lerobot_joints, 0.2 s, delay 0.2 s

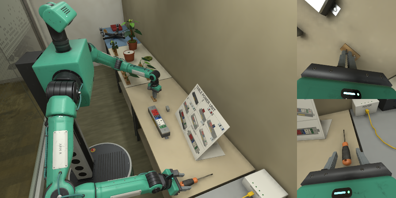R joints -8 58 -13 93 -126 17 1, 580 -516 59, 82 13 -56, 17 -99 1, 60. L joints 39 37 -55 93 52 -91 84, 566 242 44, -2 1 -100, -66 75 2, 8. Torso joints 734. Base. Camera 362 -911 942, 10 78 -62, 99 -16 -4
{"right_j1.pos": -8.2, "right_j2.pos": 57.6, "right_j3.pos": -12.5, "right_j4.pos": 93.0, "right_j5.pos": -126.1, "right_j6.pos": 16.7, "right_j7.pos": 0.9, "right_grip.pos": 55, "left_j1.pos": 38.6, "left_j2.pos": 37.4, "left_j3.pos": -54.7, "left_j4.pos": 92.7, "left_j5.pos": 51.6, "left_j6.pos": -91.0, "left_j7.pos": 83.6, "left_grip.pos": 7, "t1.pos": 734.2, "forward.pos": 0.0, "left.pos": 0.0, "turn_left.pos": 0.0}

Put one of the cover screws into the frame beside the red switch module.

{"right_j1.pos": -8.2, "right_j2.pos": 57.7, "right_j3.pos": -12.5, "right_j4.pos": 93.0, "right_j5.pos": -126.0, "right_j6.pos": 16.7, "right_j7.pos": 0.9, "right_grip.pos": 55, "left_j1.pos": 39.5, "left_j2.pos": 33.7, "left_j3.pos": -51.9, "left_j4.pos": 99.6, "left_j5.pos": 51.1, "left_j6.pos": -100.2, "left_j7.pos": 106.9, "left_grip.pos": 0, "t1.pos": 733.5, "forward.pos": 0.0, "left.pos": 0.0, "turn_left.pos": 0.0}
